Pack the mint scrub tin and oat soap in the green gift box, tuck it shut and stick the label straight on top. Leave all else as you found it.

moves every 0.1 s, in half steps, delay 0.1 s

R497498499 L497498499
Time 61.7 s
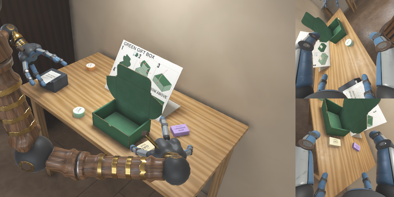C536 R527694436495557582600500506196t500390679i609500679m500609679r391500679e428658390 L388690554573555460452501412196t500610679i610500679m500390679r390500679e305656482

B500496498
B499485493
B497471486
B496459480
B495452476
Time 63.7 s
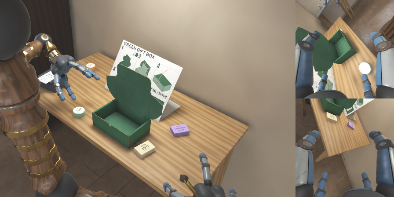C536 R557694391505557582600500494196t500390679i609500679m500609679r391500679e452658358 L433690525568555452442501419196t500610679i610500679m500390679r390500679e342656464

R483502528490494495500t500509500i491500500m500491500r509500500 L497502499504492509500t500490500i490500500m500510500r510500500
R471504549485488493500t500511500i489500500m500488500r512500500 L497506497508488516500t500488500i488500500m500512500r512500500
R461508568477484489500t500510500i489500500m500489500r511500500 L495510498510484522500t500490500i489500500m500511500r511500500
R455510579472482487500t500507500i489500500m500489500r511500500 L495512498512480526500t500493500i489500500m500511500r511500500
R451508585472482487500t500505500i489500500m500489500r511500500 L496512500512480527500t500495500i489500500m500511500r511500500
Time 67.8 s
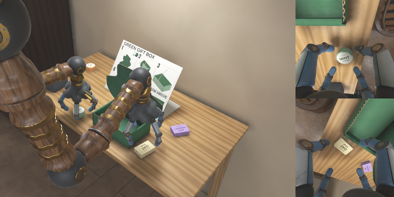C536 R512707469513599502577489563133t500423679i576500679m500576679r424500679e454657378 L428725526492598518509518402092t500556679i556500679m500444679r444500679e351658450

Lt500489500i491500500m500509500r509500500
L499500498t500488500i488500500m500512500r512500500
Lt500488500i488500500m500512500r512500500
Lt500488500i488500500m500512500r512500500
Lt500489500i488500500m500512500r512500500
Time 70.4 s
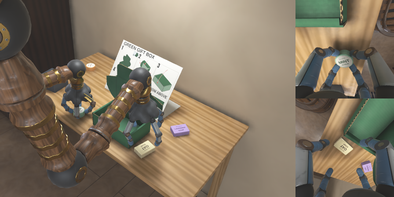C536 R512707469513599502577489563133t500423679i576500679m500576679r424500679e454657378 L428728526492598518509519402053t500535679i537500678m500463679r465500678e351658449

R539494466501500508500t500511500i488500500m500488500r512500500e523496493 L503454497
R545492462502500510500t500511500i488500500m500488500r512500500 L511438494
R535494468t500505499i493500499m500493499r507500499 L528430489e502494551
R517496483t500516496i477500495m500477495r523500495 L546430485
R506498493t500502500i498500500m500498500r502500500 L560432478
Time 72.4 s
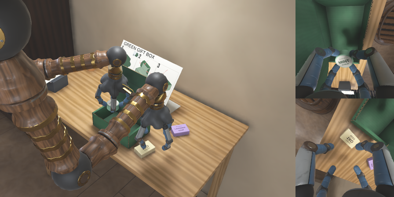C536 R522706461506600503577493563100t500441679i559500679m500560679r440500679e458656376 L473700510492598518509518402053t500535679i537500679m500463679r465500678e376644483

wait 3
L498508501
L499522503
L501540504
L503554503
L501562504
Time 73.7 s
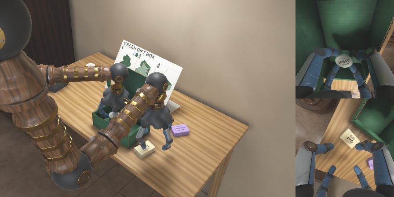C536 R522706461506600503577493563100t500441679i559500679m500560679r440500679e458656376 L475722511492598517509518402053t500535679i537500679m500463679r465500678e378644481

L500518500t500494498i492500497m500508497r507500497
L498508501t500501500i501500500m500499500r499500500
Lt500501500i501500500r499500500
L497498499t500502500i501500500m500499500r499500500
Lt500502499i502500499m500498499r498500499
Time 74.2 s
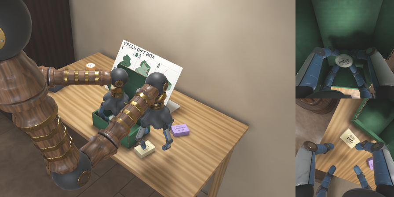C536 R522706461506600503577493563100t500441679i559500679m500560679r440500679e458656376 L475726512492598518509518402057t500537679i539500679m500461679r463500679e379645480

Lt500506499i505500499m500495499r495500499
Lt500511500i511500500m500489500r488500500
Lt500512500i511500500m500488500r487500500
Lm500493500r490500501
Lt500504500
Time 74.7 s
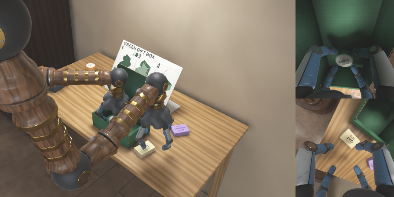C536 R522706461506600503577493563100t500441679i559500679m500560679r440500679e458656376 L475726512492598518509518402073t500546679i546500679m500453679r456500678e378645480

Lt500502500i503500500m500498500r497500500
Lt500506500i506500500m500495500r494500500
hold
hold
L496498501t500502500
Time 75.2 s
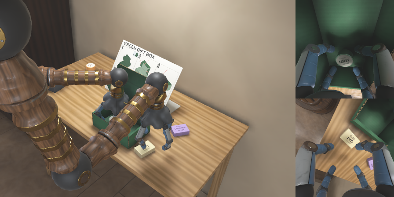C536 R522706461506600503577493563100t500441679i559500679m500560679r440500679e458656376 L475726512492598518509518402092t500556679i556500679m500445679r444500679e378645480

L491498505e497496510
L483496511
L471496519
L463498527t500499500
L465498526m499499500
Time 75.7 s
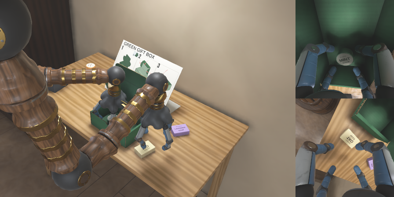C536 R522706461506600503577493563100t500441679i559500679m500560679r440500679e458656376 L471726515492598518509518402094t500557679i557500679m501444678r443500679e375645481

L472498521t500497500i498500500m499502500r502500500
L481498511i497500500m499503500r503500500
L489500506t500492498i487500497m500512497r513500497
Lt500484495i477500493m500523493r523500493
Lt500480494i472500491m500527491r528500491
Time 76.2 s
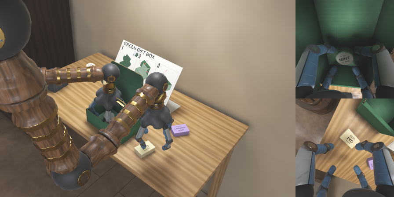C536 R522706461506600503577493563100t500441679i559500679m500560679r440500679e458656376 L466726519492598518509518402081t500551678i549500677m500451677r451500677e371647480

Lt500505502i508500503m500492503r492500503
Lt500513505i518500506r483500506
Lt500515505i520501506m500479507r480501506
Lt500505501i508500502m500492502r492500502
Li502500500m500497501r498500500
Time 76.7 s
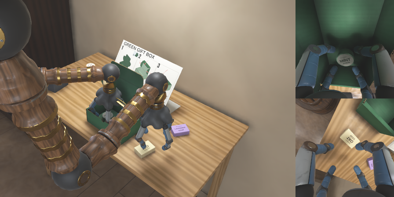C536 R522706461506600503577493563100t500441679i559500679m500560679r440500679e458656376 L466726519492598518509518402087t500554680i555500680m500448679r446500680e371647480

L499498498t500500499m500498500r499500499
hold
L500496496
L500496496
L500496496
L501498497
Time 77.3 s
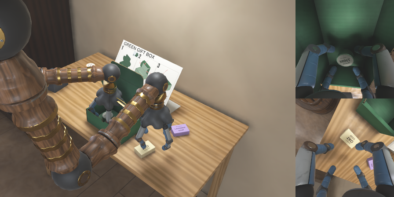C536 R522706461506600503577493563100t500441679i559500679m500560679r440500679e458656376 L466726519492598518509518402089t500554679i555500679m500446679r445500679e371647480

hold
hold
hold
R493506503 L497488499
R485516510 L495476498
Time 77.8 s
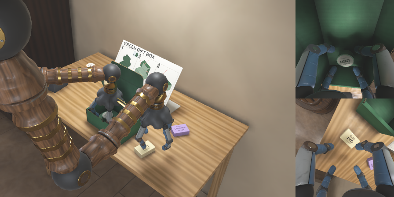C536 R522706461506600503578493563100t500441679i559500679m500560679r440500679e458656376 L467725518492598518509518402090t500554679i555500679m500446679r445500679e371647480

R474528516 L495458498
R467540521 L494440496e495498510
R469550520500500500500 L489426493499498498500e491500510
R477552517 L483424494498496494500t500497500i496500500m500504500r503500500e483504500
R486550509 L471440496494494489500t500492500i491500500m500509500r508500500
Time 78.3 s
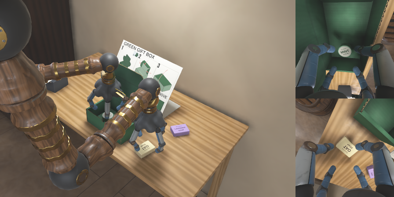C536 R516717466506600502578494563100t500441679i559500679m500560679r440500679e456657376 L465710517494598517510518402090t500554679i555500679m500446679r445500679e369648480

R491548504 L460460502491490482500t500488500i487500500m500513500r512500500
R494538500 L453474507489486476500t500488500i487500500m500513500r512500500
R497528499t500503500i498500500m500497500r503500500 L451482512488482473500t500488500i487500499m500513499r512500500
R498516501t500508500i492500500m500492500r508500500 L452486514487482471500t500488500i488500499m500512499r512500500
R498506501t500512500i489500500m500488500r512500500 L455486517487482471500t500495500i494500500m500506500r510500500
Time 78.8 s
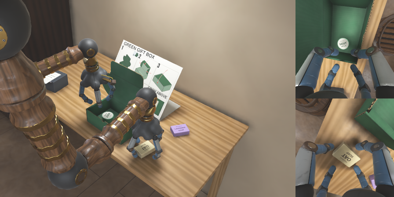C536 R514728467506600502578494563097t500442679i558500679m500558679r442500679e455657376 L455701519514599508524505403056t500538679i538500679m500463679r460500679e356654467

R497502503t500512500i489500500m500488500r512500500 L460486519487484471500t500496500i495500500m500504500r505500500
R497500503t500512500i489500500m500488500r512500500 L465486520487484471500t500497499i497500499m500503499r503500499
R496498501t500499500i489500500m500501500r512500500 L468488518487482471500t500492497i489500496m500511496r510500496
R496500501t500499499i489500500m500501499r512500500 L472492517486482469500t500499499i497500499m500503499r503500499
R496500501r512500500 L473494514488484468500t500496498i493500497m500507497r508500497
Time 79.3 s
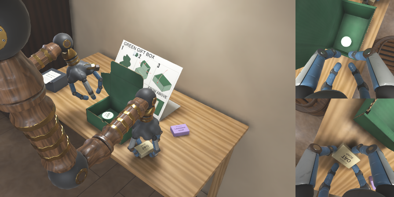C536 R514728468506600503578494563080t500451680i543500679m499551680r459500679e455657377 L446697524541591500538483409036t500528677i527500677m500473677r472500677e350658449

Rt500509498i497500498m501489498r504500498 L474494512489484470500t500503502i505500502m500495502r496500502
R497498499t500516495i487500493m501478494r511500493 L476494511487482471500
Rt500523493i477500488m500469489r520500488 L476496511487482471500
Rt500523491i475500488m500467487r522500488 L476498509488482468500
Ri477500489r520500490 L475498507488484468500t500501500
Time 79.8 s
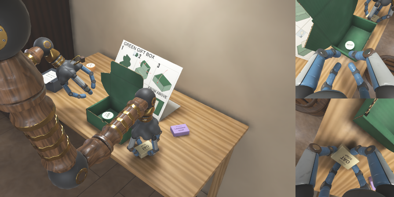C536 R513728468506600503578494563076t500454679i537500677m499549679r468500676e455657377 L441696527566575499544460419042t500531679i531500678m500469678r469500678e349659437

Rm501467487 L474498505488484473500
L478500504488486474500
L484500502493490481500
L490498502496494489500
L496500500
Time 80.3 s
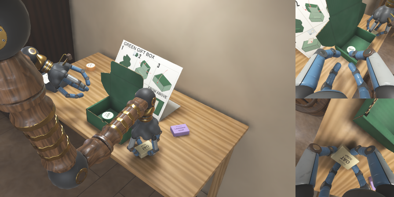C536 R513728468506600503578494563076t500454679i536500677m499549679r468500676e455657377 L436695529581558502542443429043t500531679i531500678m500469678r469500679e351658428

L499500498499500498500
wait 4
Rt500523491i478499490r519501491
L499500496
hold
L499498498
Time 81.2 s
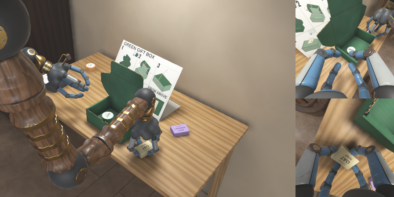C536 R513728468506600503578494563076t500454679i536500677m499549679r468500676e455657377 L436695529582557501542442430043t500531679i531500678m500469678r469500679e351658427

hold
hold
R499488498
R501474497
R499454496500502500500m501466486r518500492
R494436496500504500500
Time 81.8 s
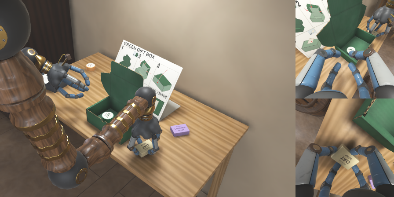C536 R514726468506600503578493563076t500454679i536500677m499549679r468500676e455657377 L436695529582557501542442430043t500531679i531500678m500469678r469500679e351658427

R478424500500508500500
R460422508498514501500
R443428524498520501500
R431436539500524500500i479500491r518501492
R427452555500526500500
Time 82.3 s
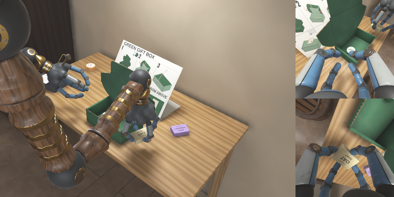C536 R506707470506600502584493554076t500454679i536500677m499549679r467500677e454657378 L436695529582557501542442430043t500531679i531500678m500469678r469500679e351658427

R430468569499528503500
R438482581499530503500
R447492586500532500500e547476563
R453500584502534499500
R459506577503532501500
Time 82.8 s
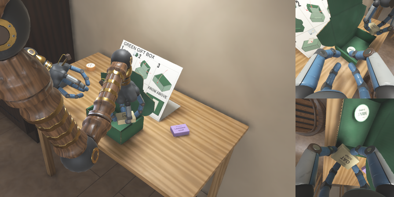C536 R488699490507600499596493529076t500454679i536500677m499549679r468500677e462653390 L436695529582557501542442430043t500531679i531500678m500469678r469500679e351658427

R467506559503524503500
R476506539503516501500t500524490m501466485r517501492
R487502518
hold
hold
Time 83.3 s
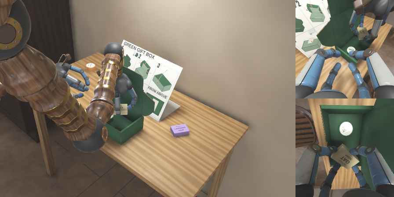C536 R480701504507600498599493509076t500454679i536500677m499549679r468500677e466648402 L436695529582557501542442430043t500531679i531500678m500469678r469500679e351658427

hold
hold
Rr516501493
R499500498
R499510498
R502522499
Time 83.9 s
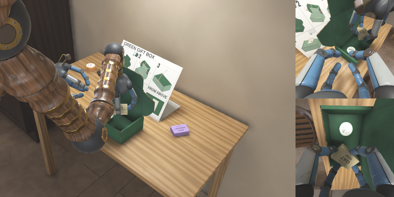C536 R480701504507600499599494509076t500454679i536500677m499549679r468500677e466648402 L436695529582557501542442430043t500531679i531500678m500469678r469500679e351658427

R503540501
R503554503
R503562503
R505560502
R503552501i480500492m501465485r515501494
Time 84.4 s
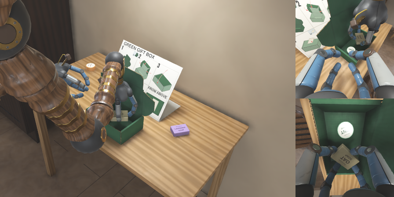C536 R481714505506600498599494509076t500454679i536500677m499549679r467500677e465648402 L436695529582557501542442430043t500531679i531500678m500469678r469500679e351658427

R503544501
R502536499
R502528499t500519493i485500494m501473490r512501495
R500518500t500506498i495500498m500490497r504500498
R499508498t500499500i501500500m500501500r499500500
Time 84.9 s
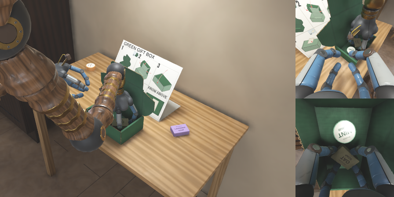C536 R482726506506600499599494509076t500454679i536500677m499549679r467500677e464648403 L436695529582557501542442430043t500531679i531500678m500469678r469500679e351658427

Rt500499500i501500500m500501500r499500500
Rt500498500i501500500m500501500r498500500
R499498498t500498500i502500500m500501500r498500500
Rt500495500i508500500m500505500r492500500
Rt500493500i514500501m501508500r484500501
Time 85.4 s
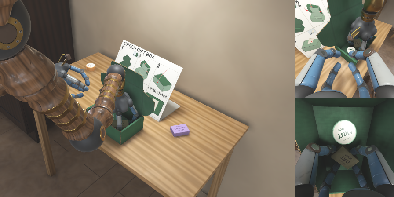C536 R482728506507600499599494509082t500450679i539500678m499552679r464500677e464648403 L436695529582557501542442430043t500531679i531500678m500469678r469500679e351658427

Rt500496500m501505500r484500501
Rt500499500m501501500
Rt500501500i504500500m500497500r494500501
Rm500496500
R499490498
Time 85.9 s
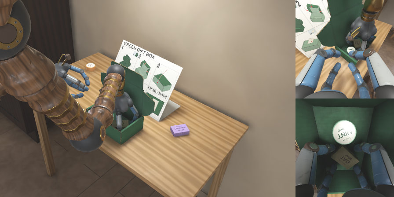C536 R482728506507600499599494509091t500446679i553500679m500556679r447500679e464648403 L436695529582557501542442430043t500531679i531500678m500469678r469500679e351658427

R499476496
R498456494e509498496 L501498497
R495438493 L505500496499504498500
R490420491501500502500 L513502495500512496500
R485410489501500504500t500503500i498500500m500497500r503500500 L523502493499520492500
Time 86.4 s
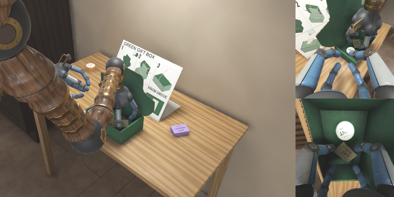C536 R481716505506600500599494509089t500446679i554500679m500554679r446500679e465648401 L437696529583556499539441429043t500531679i531500678m500469678r469500679e351658428

R479404489505500509500t500509500i492500500m500491500r509500500 L531502492498528490500
R471402490510500515500t500505500i496500500m500496500r504500500 L538504492498532488500
R465400492515500522500t500506498i491500498m500491497r509500497 L541506491497534486500
R464400496516500526500t500502500i499500500m500497500r502500500 L541506491497536486500
R467402502519498527500t500504500i496500500m500496500r504500500 L541504491498534488500
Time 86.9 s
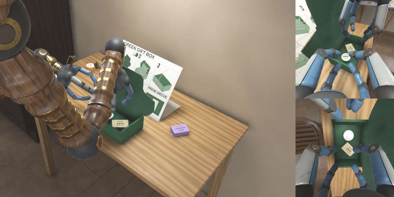C536 R473690503493599511599506509073t500454678i546500678m500546678r455500678e463650397 L447697526584547474512437423043t500531679i531500678m500469678r469500679e347659445

R471404509519498529500t500503501i498500501m500498501e517494504 L540504492498532488500
R485402516519500527500t500503500i497500500r503500500e529486515 L531502492498526490500
R500398522515500524500t500504499i495500499m500494499r506500499 L521500494499518492500e498484563
R512396526514498520500t500512496i484500495m500483494r517500494 L511500496499510496500
R520398531513498517500t500501500i499500500m500498500r501500500
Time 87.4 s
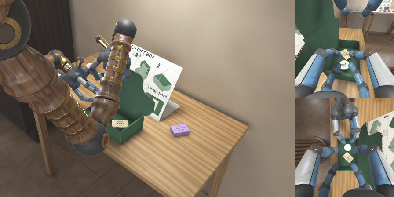C536 R468665507473593525596525512065t500458679i543500678m500542678r458500678e467648399 L455698524580539454488436424043t500531679i531500678m500469678r469500679e346655467

R528402534510498515500t500496502i503500502m500505502r495500502
R536406538509500514500t500493502
R545416545509500512500
R549434552509500512500e562448545
R553466561509500512500e561450533
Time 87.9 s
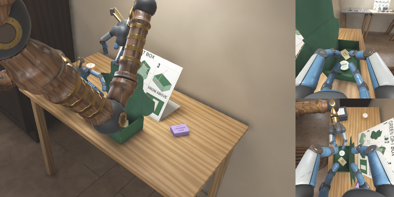C536 R478638520460585534592537516065t500458679i542500679m500542679r458500679e480638412 L455698524579539453487435425043t500531679i531500678m500469678r469500679e346655468

R557498566508500510500e545456528
R552534564508500510500e524468523
R544560560509502507500e511480519
R536578555508502505500
R531582548
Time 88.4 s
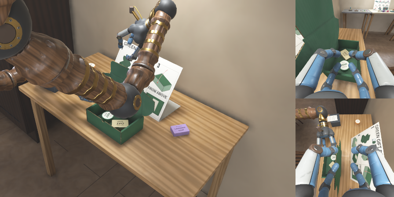C536 R491644538452579538588544519065t500458679i542500679m500542679r458500679e490627420 L455698524579539453487435425043t500531679i531500678m500469678r469500679e346655468

R525572538504502500500
R518554525504502500500
R509532512
R501514502
hold
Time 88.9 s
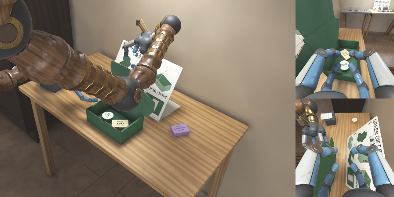C536 R496658547450577540587546520065t500458679i542500679m500542679r458500679e490624424 L455698524579539453487435425043t500531679i531500678m500469678r469500679e346655468

hold
R501500497
hold
L501500497
L507504497
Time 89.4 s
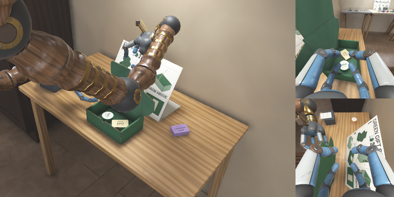C536 R496659547451577541587545520065t500458679i542500679m500542679r458500679e490625423 L455698524579539453487435425043t500531679i531500678m500469678r469500679e346655468

L513510495
R495500493 L518520496
R491502486 L518528497
R483504477 L514530497
R475504469 L507526497
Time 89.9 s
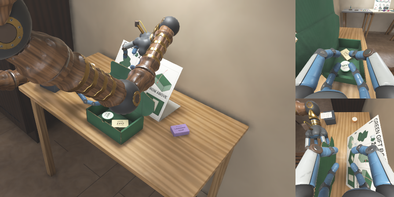C536 R495659545451577541587545519065t500458679i542500679m500542679r458500679e489626422 L460704524579539452486435425043t500531679i531500678m500469678r469500679e347654471

R468506461 L501518497
R467504457 L499514496
R467502457 Lm497495502r496495501
R467502457 Lm495494502r494494502
R465504458 Lm494492503r493494503
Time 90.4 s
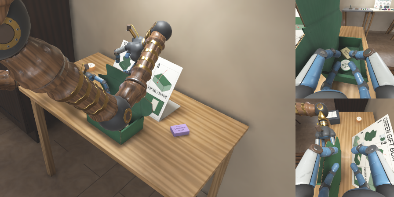C536 R486660534451577541587545519065t500458679i542500679m500542679r458500679e483635414 L460706524579539453487435425038t500531679i531500678m504474677r474505677e348653473

R464508460 Lm493491503r492493503
R466514460 Lm492490504r491492503
R466522461r497497500 Li504498501r490491503
R471532468r495495501 Li507497502m491489503r488490503
R478540474r492494502 Li508497503m490489503r487490504
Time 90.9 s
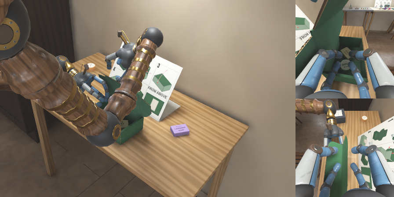C536 R478664524451577541587544520065t500458679i542500679m500542679r464504677e476643405 L460706524579540453487436424040t500531679i525502677m504472678r474503677e348654472

R488546485r491493503 Li510497503m489489503r486490504
R497550499r490495503e498506488 L502510499i510498503m488489503r486489504
R505550509r488497503 Li510498502m488489503r486489503
R512546515r487500504 Lm488488503r486489503
R514530510r486501504
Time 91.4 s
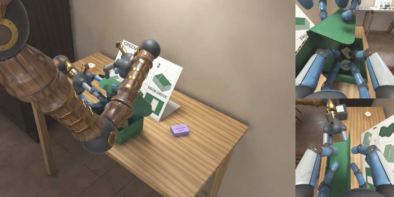C536 R476674522451577540587545520065t500458679i542500679m500542679r464494676e473646400 L460706524579540453487436424041t500531679i532499680m502471678r471502679e348653473

R518508497r488502504 Li502500500r488488503
R529482481503502501500r492504503 Li496502499m490487503
R540460466r496505502 Li495502498
R551450455503502503500r499506501 Li495501499m489486503r489487502
R561450452506504504500r501507500
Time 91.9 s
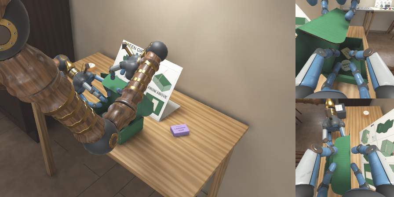C536 R484672518450576542587546519066t500458679i542500679m500543679r450494681e475646399 L460705524579540453488436424041t500531679i533500679m500471679r468501679e348653473

R568458453507504506500r503508499 Lm490486503
R574466457507506508500r503508499 Lm490486503r490487502
R582480467508508510500r504505499 Lm490486503
R586494474508510510500r503502499 Lm490485503
R588504480510512509500r503498499
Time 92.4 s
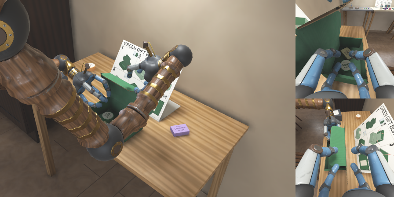C536 R504664507448569550584551517066t500458679i542500679m500543679r455504680e479646394 L460705524579540453488436424042t500531679i532500679m500470679r468500679e348653473

R589514486510512509500r502496499 Lr490487501
R583528494510514509500 Lr491487501
R580540502510514509500r501498500
R570554504511514507500
R561562503513516506500i499500500m500499500 Lm489485503
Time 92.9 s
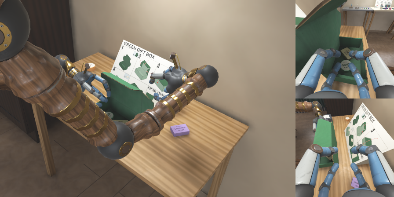C536 R528671506448558563581558513066t500458679i542500679m500543679r457500679e486643393 L460705524579541453488436424042t500531679i532500679m500470679r468500679e348654472

R547574495513514501500r501500500
R536578487514512497500
R522572485514512497500 Lm489484504
R512558487511510496500
R506534493t500501500i501500500 Lr491488502
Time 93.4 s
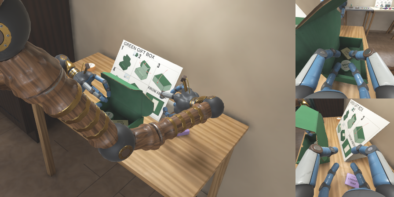C536 R539690504455548575581557512065t500458679i541500679m500542679r458500679e487643391 L460705524579541453488436424043t500531679i532500679m500469679r468500679e348654472

R501514497501502497500
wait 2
R498500501 Lr492488502
hold
R496500501
R491500504
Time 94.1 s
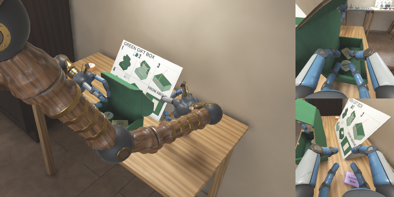C536 R540693503456548576582556512064t500459678i542500679m500542679r458500679e486644390 L460705524579540453488436424043t500531679i532500679m500469679r468500679e348654472

R481502505499502503500 Lr493489501
R471502502497502503500
R464500494496502501500
R459502481
R459504471499500503500 Lr493489501
